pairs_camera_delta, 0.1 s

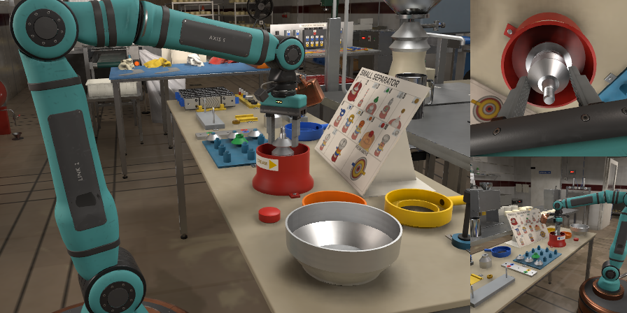R 125 -42 1225, 2 95 30, -85 -14 51, 57. Camera 445, -3 -95 -30

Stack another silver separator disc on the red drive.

position x=+1 y=+17 z=+5 rotation rx=+0.1 ry=+0.0 rz=-0.1 grip=-5
